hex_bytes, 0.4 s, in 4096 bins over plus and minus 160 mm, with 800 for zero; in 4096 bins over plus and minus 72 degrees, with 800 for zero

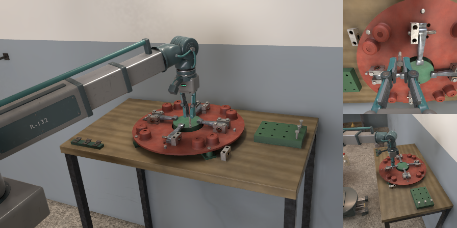R 14 515 1150, 0 100 0, -89 0 45, 12. Camera 1468, -4 41 91, 100 9 0

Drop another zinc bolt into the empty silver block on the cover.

8958C9879800800800FFF
